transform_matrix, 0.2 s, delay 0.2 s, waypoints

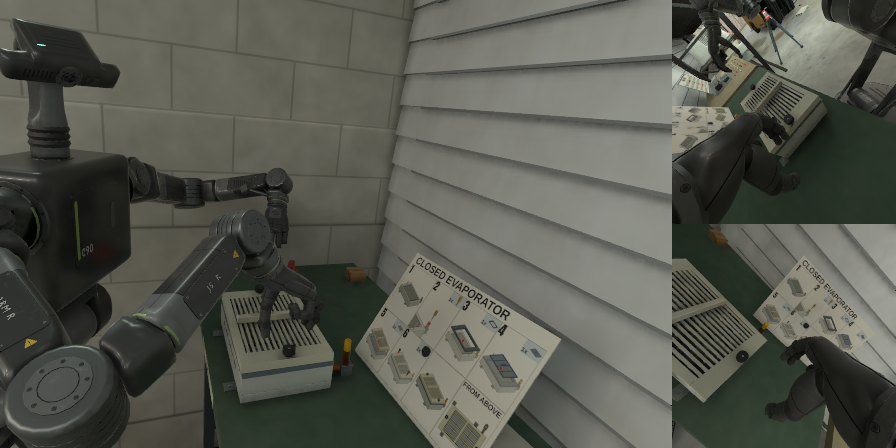R 456 -80 208, 0 0 -100, 83 55 0, 70, tips 15 4 125, 24 89 125, 7 90 125, -10 40 66, -21 39 60. L 348 397 168, 0 0 -100, -6 100 0, 53, tips 15 -13 124, 24 -81 125, 7 -81 125, -10 -40 66, -21 -39 59. Base. Camera 506 -767 609, 3 96 -27, 99 0 10
right matrix: -0.552 0.834 0.002 0.456 0.834 0.552 0.002 -0.080 0.000 0.002 -1.000 0.208; gripper: 0.070; thumb: 0.015 0.004 0.125; index: 0.024 0.089 0.125; middle: 0.007 0.090 0.125; ring: -0.010 0.040 0.066; little: -0.021 0.039 0.060
left matrix: -0.998 -0.064 0.001 0.348 -0.064 0.998 0.003 0.397 -0.001 0.003 -1.000 0.168; gripper: 0.053; thumb: 0.015 -0.013 0.124; index: 0.024 -0.081 0.125; middle: 0.007 -0.081 0.125; ring: -0.010 -0.040 0.066; little: -0.021 -0.039 0.059
base: 0.000 0.000 0.000

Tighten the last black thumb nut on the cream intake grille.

done
